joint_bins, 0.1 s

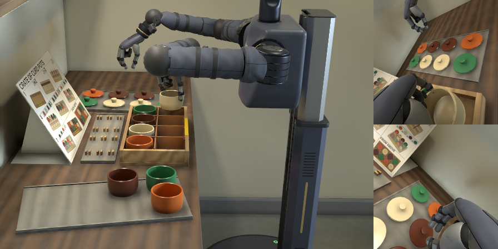R joints 54 73 -45 100 75 -65 12, 557 -409 152, 1 1 -100, 98 19 1, 15, tips 15 32 125, 24 61 125, 6 62 125, -10 40 66, -21 39 60. L joints 93 8 -96 119 54 -71 74, 373 -126 122, 0 1 -100, -71 70 1, 54, tips 15 0 125, 15 -92 125, 7 -45 63, -10 -43 55, -22 -42 50. Torso joints 656. Base. Camera 327 1789 762, -1 -93 -37, -100 0 2

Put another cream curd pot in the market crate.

128 128 128 128 128 128 128 40 128 128 128 128 128 128 128 128 128 128 128 128 128 128 128 128 127 128 127 128 128 128 101 128 128 128 128 128 128 128 128 128 128 128 128 128 128 128 128 128 128 128
